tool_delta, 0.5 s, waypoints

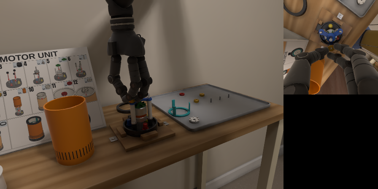R -47 173 495, 0 100 0, 78 0 -63, 2, tips 0 -17 175, 15 17 178, -15 -1 173. Base. Camera 307, -2 32 95, 100 7 0

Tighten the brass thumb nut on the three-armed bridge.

R503494500500500607498t500509497i500487496m500501501 B500500500
